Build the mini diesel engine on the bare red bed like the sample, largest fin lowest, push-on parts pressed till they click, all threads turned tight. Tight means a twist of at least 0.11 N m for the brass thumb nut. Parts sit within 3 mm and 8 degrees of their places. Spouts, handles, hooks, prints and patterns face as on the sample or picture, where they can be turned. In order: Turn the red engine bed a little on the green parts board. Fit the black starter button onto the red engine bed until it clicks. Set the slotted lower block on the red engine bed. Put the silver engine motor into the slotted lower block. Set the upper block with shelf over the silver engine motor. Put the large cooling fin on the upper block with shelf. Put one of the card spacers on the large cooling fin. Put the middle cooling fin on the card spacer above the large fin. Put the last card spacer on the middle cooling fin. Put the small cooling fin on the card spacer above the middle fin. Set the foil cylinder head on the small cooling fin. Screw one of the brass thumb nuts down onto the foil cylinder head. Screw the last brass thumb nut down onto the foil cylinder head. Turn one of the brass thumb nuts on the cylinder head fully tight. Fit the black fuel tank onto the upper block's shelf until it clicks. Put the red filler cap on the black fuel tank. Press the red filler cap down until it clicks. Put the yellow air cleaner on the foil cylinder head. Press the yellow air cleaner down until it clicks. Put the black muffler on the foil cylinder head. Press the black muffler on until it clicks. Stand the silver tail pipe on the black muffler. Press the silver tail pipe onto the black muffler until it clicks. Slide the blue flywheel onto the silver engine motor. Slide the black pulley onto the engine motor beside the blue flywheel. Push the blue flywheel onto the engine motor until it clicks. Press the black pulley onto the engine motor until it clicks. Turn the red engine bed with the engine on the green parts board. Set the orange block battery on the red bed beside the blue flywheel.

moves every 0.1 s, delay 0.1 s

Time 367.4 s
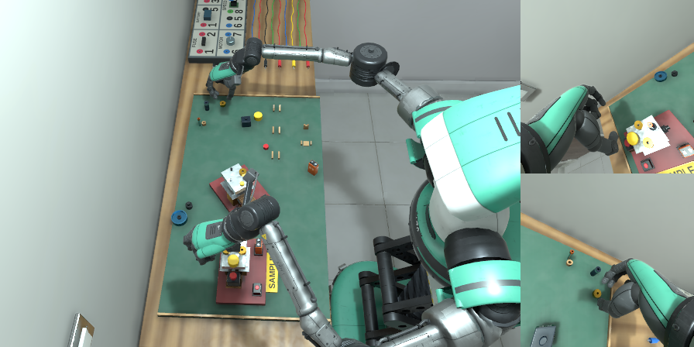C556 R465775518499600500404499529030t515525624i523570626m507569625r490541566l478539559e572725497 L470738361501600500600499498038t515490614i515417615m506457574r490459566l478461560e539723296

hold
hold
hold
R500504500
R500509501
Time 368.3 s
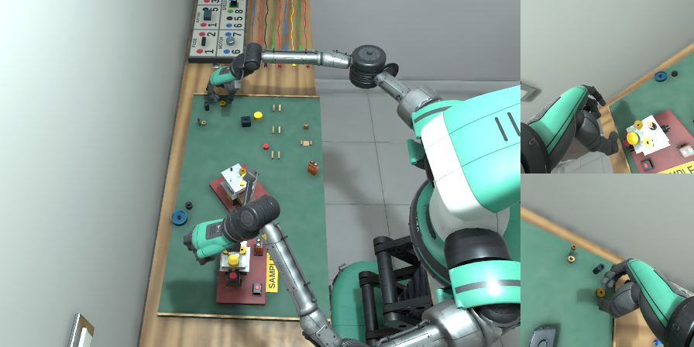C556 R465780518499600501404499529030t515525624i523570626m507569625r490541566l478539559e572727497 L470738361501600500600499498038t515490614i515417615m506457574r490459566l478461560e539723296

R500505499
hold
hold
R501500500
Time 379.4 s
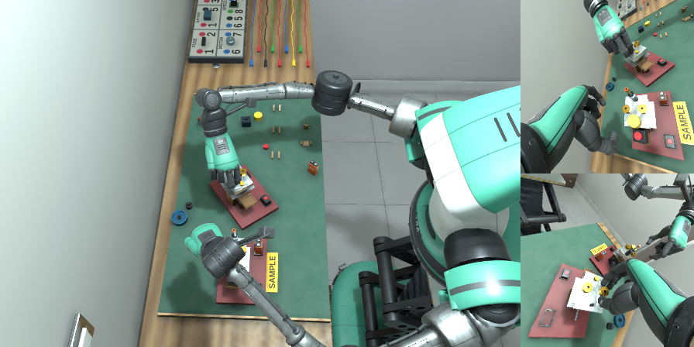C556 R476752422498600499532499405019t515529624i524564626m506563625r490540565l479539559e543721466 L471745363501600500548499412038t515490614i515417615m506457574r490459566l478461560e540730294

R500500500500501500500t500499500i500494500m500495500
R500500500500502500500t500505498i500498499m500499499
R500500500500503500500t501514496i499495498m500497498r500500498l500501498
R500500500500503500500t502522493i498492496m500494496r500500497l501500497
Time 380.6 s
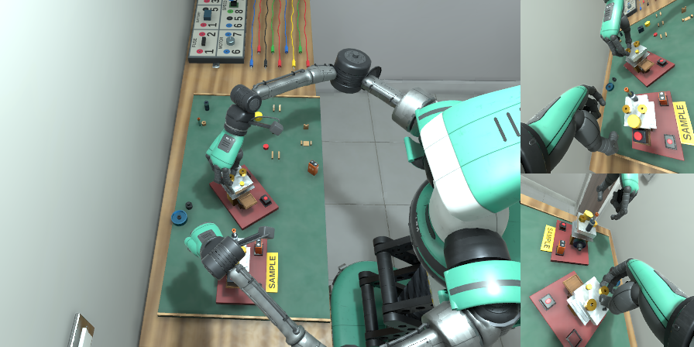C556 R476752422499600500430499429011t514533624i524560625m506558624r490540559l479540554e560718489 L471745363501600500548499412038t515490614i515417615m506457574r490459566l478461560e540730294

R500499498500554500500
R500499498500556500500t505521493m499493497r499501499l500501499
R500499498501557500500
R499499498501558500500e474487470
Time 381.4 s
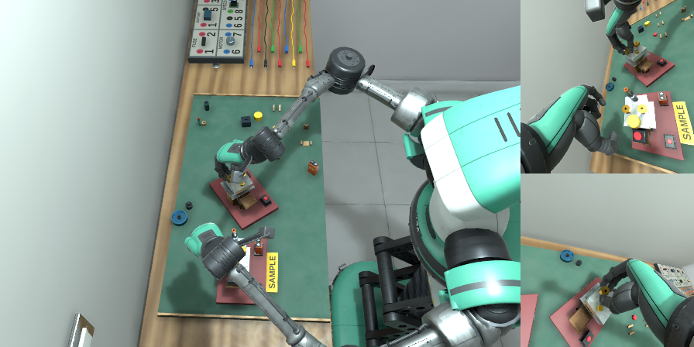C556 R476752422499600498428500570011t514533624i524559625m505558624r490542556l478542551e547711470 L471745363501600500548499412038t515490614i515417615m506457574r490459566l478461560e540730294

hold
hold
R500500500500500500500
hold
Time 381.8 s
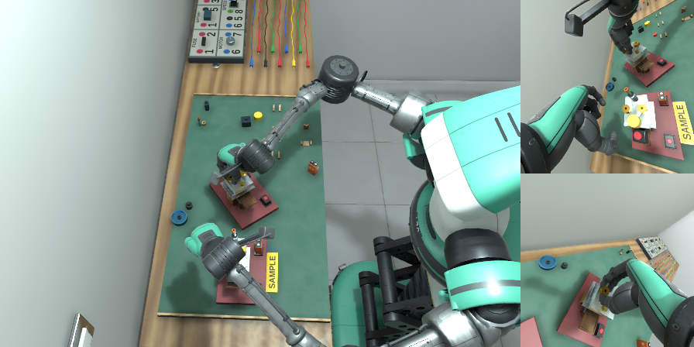C556 R476752422498600499444500583011t514533624i524560625m505558624r490542556l478542551e545711468 L471745363501600500548499412038t515490614i515417615m506457574r490459566l478461560e540730294

hold
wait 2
R499499500501497499500t503512497i498493498m500496499
R499499499501491498500t500501500i500499500m500499500
R499498499501474499500t500499500i500501500m500501500
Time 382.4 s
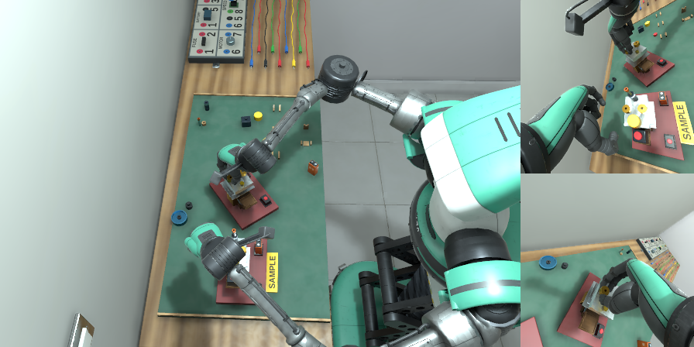C556 R476752422498600499441500581011t515533624i524560626m505559624r490542556l478542551e546711469 L471745363501600500548499412038t515490614i515417615m506457574r490459566l478461560e540730294

R499498499501455499500t500499500i500501500m500502500
R500498500501445500500t501498499i500502499m500502499e527504539
R500498500500443500500i500502500
R500498500500443500500
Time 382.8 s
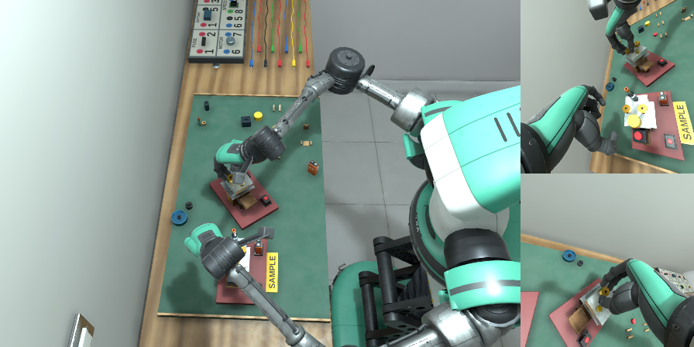C556 R476752422499600500405499532016t515530624i524562625m505562624r490542556l478542551e555712482 L471745363501600500548499412038t515490614i515417615m506457574r490459566l478461560e540730294

R500499501500443500500
R500499501500443500500e514510515
R499499501500444500500
R499499501499445500500
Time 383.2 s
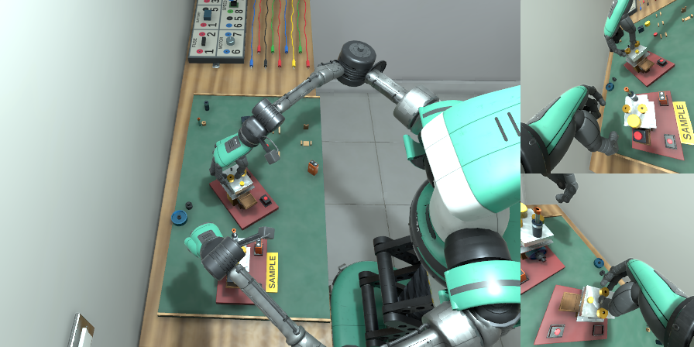C556 R476751422498600501411499454018t515530623i524563626m505562624r490542556l478542551e561717489 L471746363501600500548499412038t515490614i515417615m506457574r490459566l478461560e540730294

R499500500499446500500i500501500
R499501500500445500500t499500501
R500501500500444500500e471504468
R500501499500442500500
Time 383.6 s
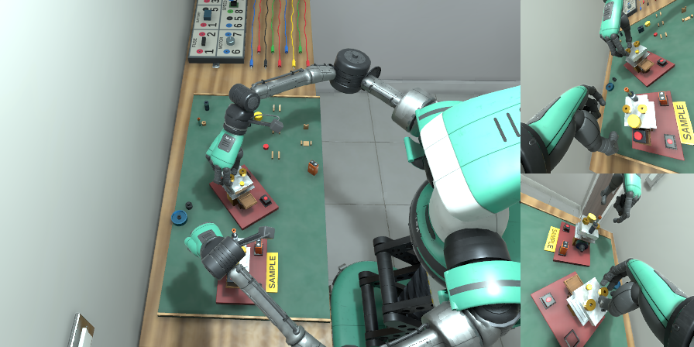C556 R476752422498600500468499405019t515529624i524564626m505562624r490542556l478542551e553721481 L471745363501600500548499412038t515490614i515417615m506457574r490459566l478461560e540730294

R500500499500444500500t500501500m500501501r500499502l500499501
R501501499500461500500t501500500m501501501r500498506l501498505
R501500499500482500500m501501501
hold
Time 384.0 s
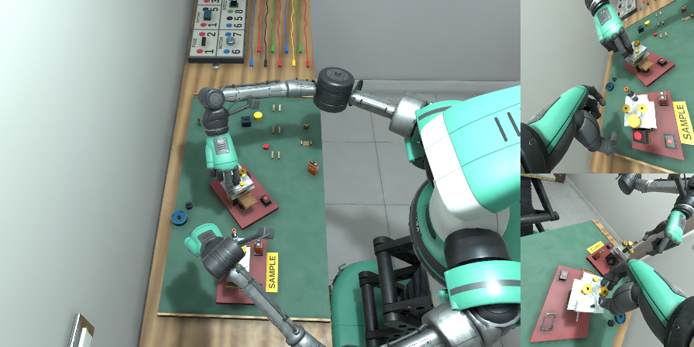C556 R476752421498600498531499405019t515529625i524564626m506563625r490541560l478540554e544720466 L470746362501600500548499412038t515490614i515417615m506457574r490459566l478461560e540730294

hold
R500500501t500501500i499497500m500499501r500500504l500499504
R500500500501501500500i499494500m500496500
R500500500i500494500m500495500
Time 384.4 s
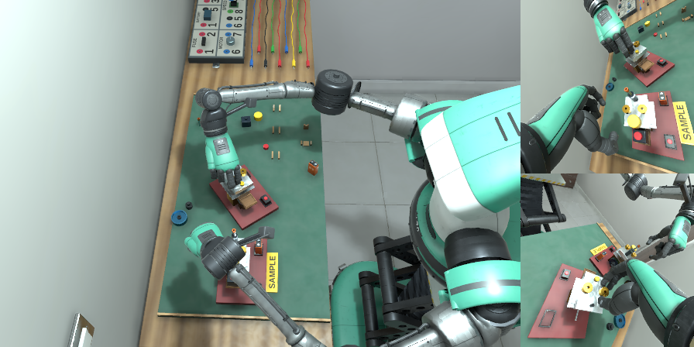C556 R476752422498600498532499405018t515529625i524563626m506563626r490540564l478539558e543720466 L471745363501600500548499412038t515490614i515417615m506457574r490459566l478461560e540730294

R500500500500502500500t500504499i500498499m500499499
R500500501500503500500t501512497i499497498m500497498r500500498l501500499
R500500501500508500500t501514496i499496498m500496498r500500497l501500497
R500499500500525500500i499495498m500496498e515502527
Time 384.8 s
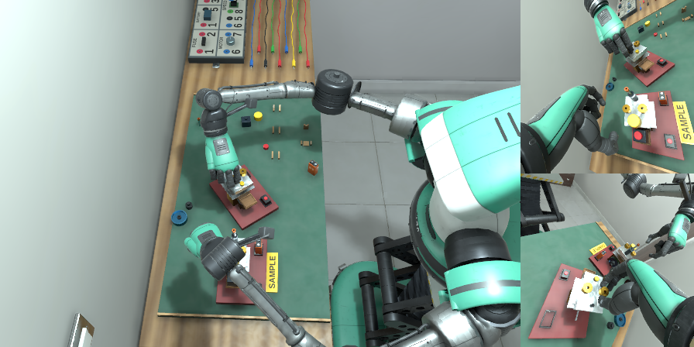C556 R476753422498600499529500404013t515532624i524560625m506560625r490540565l479539559e544720468 L471745363501600500548499412038t515490614i515417615m506457574r490459566l478461560e540730294

R501499500500544500500t502513496i499493498m500495498r500500497l501500497
R501499500499555500500t502513496r500500497e533499546
R501499500499557500500l501501498
R501499499499556500500t502515495i498491497m500494497r500500497l500500498
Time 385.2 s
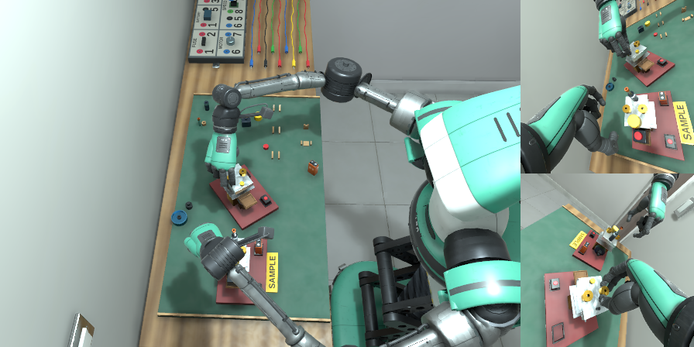C556 R476752422498600500468500405012t515533624i524560625m506559624r490540561l479539555e556720484 L471745363501600500548499412038t515490614i515417615m506457574r490459566l478461560e540730294

R501499499499555501500t503518494i498490496m499493497l500500498
R501499499500555501500t503519493i498490496m499492496r500501497l500500498e512485510
R501499499500555500500t504519493l500501498
R500499499500555500500r500501498
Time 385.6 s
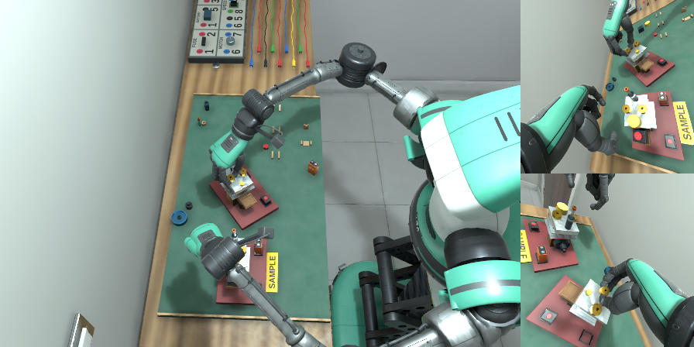C556 R476752422498600500411499454011t514533624i524560625m505559624r490541558l479540553e561715489 L471746363501600500548499412038t515490614i515417615m506457574r490459566l478461560e540730294

R500498498500556500500
R499498498500558500500e476487473
R499499499501558500500t504518494i498489496r499501499l500501499
R499499499501558500500
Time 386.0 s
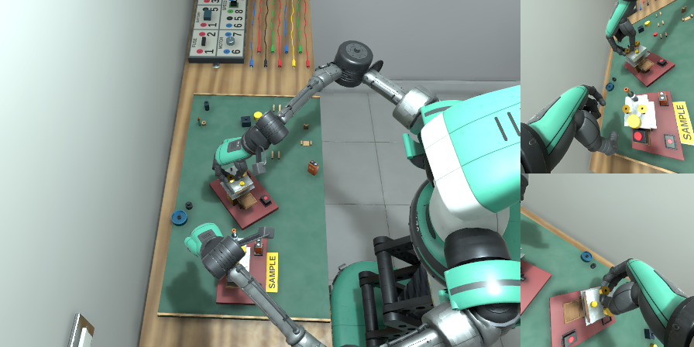C556 R476752422499600498405500531011t514533624i524560625m505558624r490541557l479540552e553711480 L471745363501600500548499412038t515490614i515417615m506457574r490459566l478461560e540730294

R499498499501557500500e472493456
R500498499501540500500r500502499
R500498499502518499500
hold
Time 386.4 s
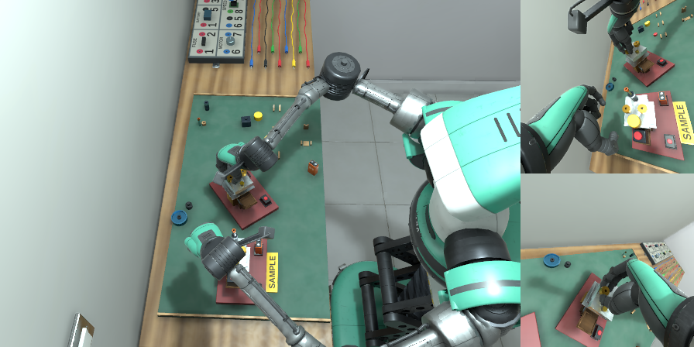C556 R476753422498600499443500582011t514533624i524559625m505559624r490543556l478541551e545710468 L471746363501600500548499412038t515490614i515417615m506457574r490459566l478461560e540730294

hold
R500498500500497500500t504516495i498491497m500494497
R500498500500491500500t502507498i499496499m500497499
R500498500500474500500t500499500i500501500m500501500
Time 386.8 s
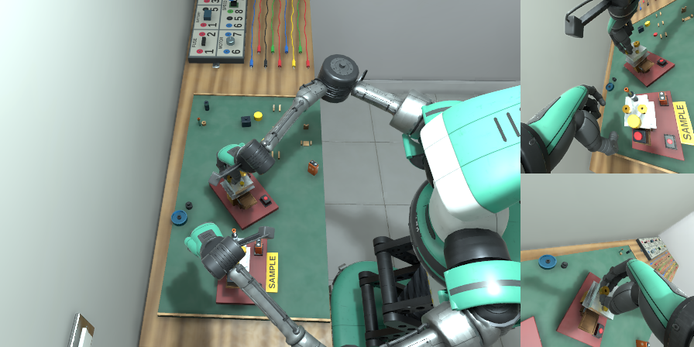C556 R476753422499600499441500581011t514533624i524560625m505559624r490543556l478541551e546710469 L471745363501600500548499412038t515490614i515417615m506457574r490459566l478461560e540730294

R500497500500456500500e521501533
R500497500500445500500t499499500i500502500m500502500
R501498500500443500500t500499500
R501500500500443500500
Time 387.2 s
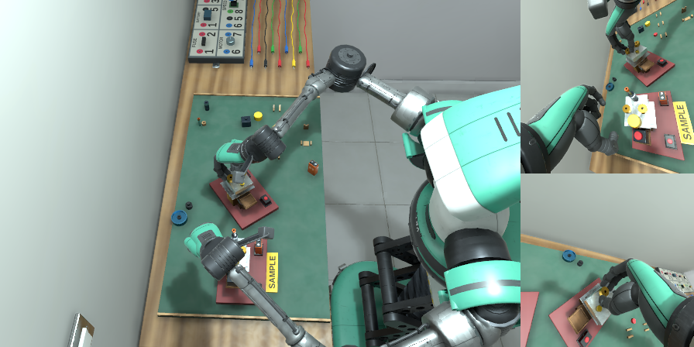C556 R476751422499600500405499532016t514531624i524561625m505561625r490543556l478541551e555712482 L471745363501600500548500412038t515490614i515417615m506457574r490459566l478461560e540730294

R500499500500443500500e521510523
R500499500500444500500m500499499
R499499501500445500500
R499500501499445500500
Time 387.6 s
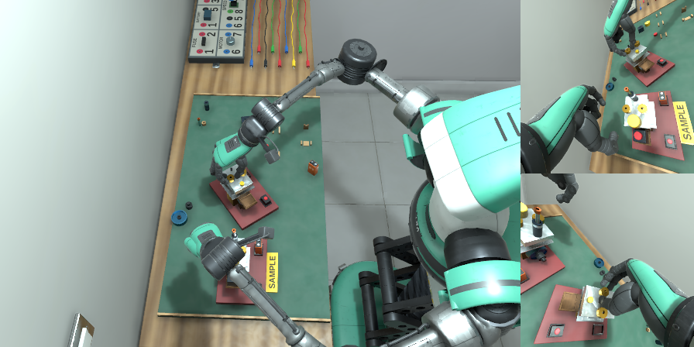C556 R476751422499600501411499455017t514530624i524562625m505561624r490543556l478541551e561716489 L471746363501600500548499412038t515490614i515417615m506457574r490459566l478461560e540730294

R500501500499445500500
R500502500499445500500e478509479
R500502500500444500500
R500501499500443500500
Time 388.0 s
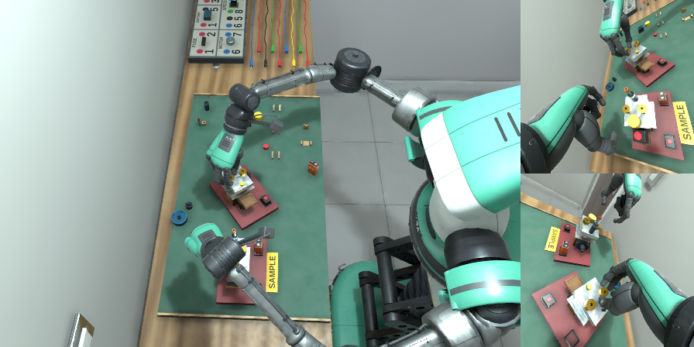C556 R476752422498600500468499405017t514530624i524562625m505561624r490543556l478541551e553720481 L471745363501600500548499412038t515490614i515417615m506457574r490459566l478461560e540730294

R500501499500443500500
R501501499500460500500
R501500499500482500500
hold
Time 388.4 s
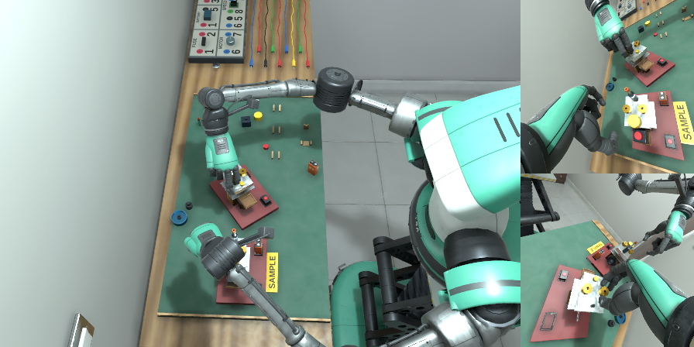C556 R476753422498600498532499405017t514529624i524562625m505561624r490543556l478541551e543720466 L470746362501600500548499412038t515490614i515417615m506457574r490459566l478461560e540730294

hold
Rt501500500i499499500m501502501r500497508l501498507
R500500500501501500500i499495500m501498501r500497511l501498509
Rm501498501r500498509
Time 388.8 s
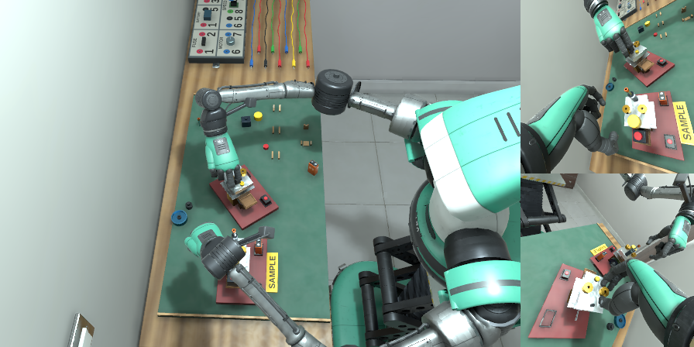C556 R476752422498600498532499405017t514529624i524562625m505562624r490541560l479540554e543720466 L471745363501600500548499412038t515490614i515417615m506457574r490459566l478461560e540730294

R500500500500502500500i500496500m501497501
R500500501500503500500t500503499i500499499m500501500e503498504
R500500501500508500500t501509498i499497499m500498499r500500498l500500498e505498510
R500500501500525500500t501510497i499496498m500497498r500500497
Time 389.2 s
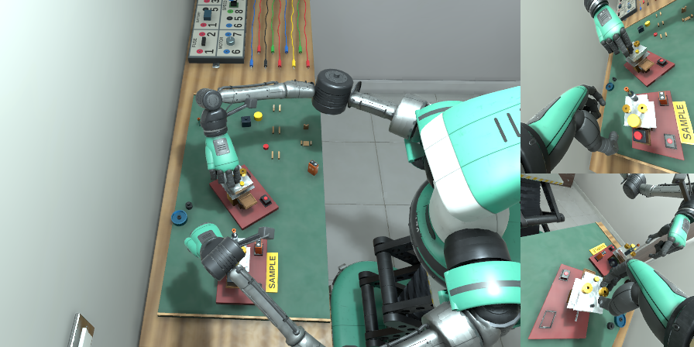C556 R476752422498600499529499404015t515530624i524559625m506560625r490540566l479539560e544719468 L471745362501600500548500412038t515490614i515417615m506457574r490459566l478461560e540730294

R500500501500544500500t501509498i499495498l501500497
R501499501500555500500t502511498i499493498m500496499r500500497l501501497e534499546
R501499500499557501500t502512497i499492498m499495498r500500497
R501499500499555501500t502514496i498491497m499494497l500500498
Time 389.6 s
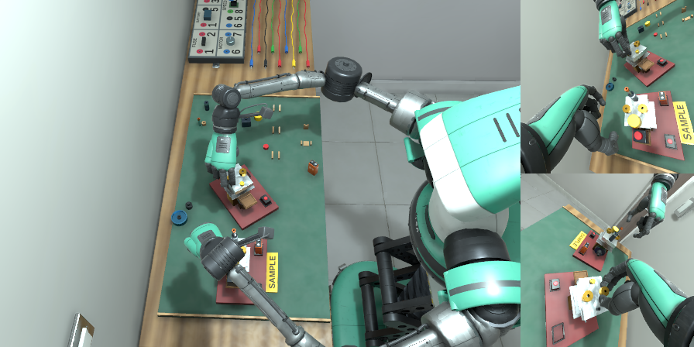C556 R476752422499600500469500405013t514532624i524560625m507560625r490540562l479540556e556719484 L471745363501600500548500412038t515490614i515417615m506457574r490459566l478461560e540730294

R501499499499553500500t503517494i498489496m499492496r500500497l500500498
R500500499500552500500t503518494i498488496m500492496l500500498e511487509
R500499499500552501500t504518494i498489496r500501497l500501498
R501499499500554501500l500501498
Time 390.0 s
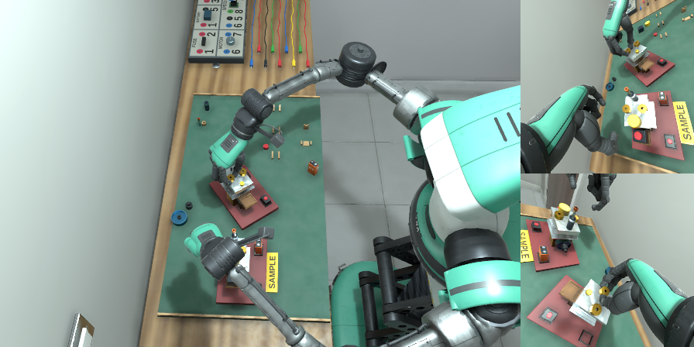C556 R476752422499600500412499452011t513533624i524558625m506559624r490540559l479540554e561715489 L471746363501600500548499412038t515490614i515417615m506457574r490459566l478461560e540730294

R500499499500556500500r500501498l500501498e485487484
R500499499500557500500
R500499499501558500500e473487467
R500499499501558500500t505518494r499501499l500501499
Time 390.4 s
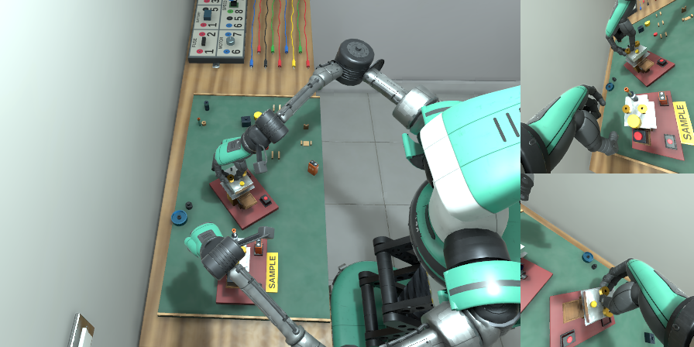C556 R476752422499600498404499527011t513533624i524559625m506559624r490541557l478541551e554710481 L471746363501600500548499412038t515490614i515417615m506457574r490459566l478461560e540730294

R500499500501558500500e471491455
R500499500501544500500
R500499499502522499500
hold
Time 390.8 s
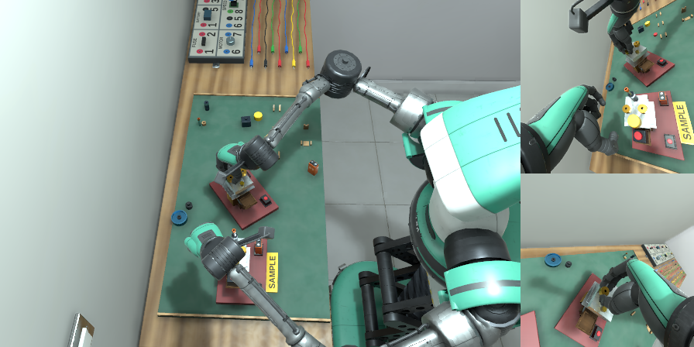C556 R476753422498600499442500582011t514533624i524559625m506559624r490542556l478542551e546708468 L471745362501600500548500412038t515490614i515417615m506457574r490459566l478461560e540730294

hold
hold
Rt505512496i498491496m500496498r500501499
hold
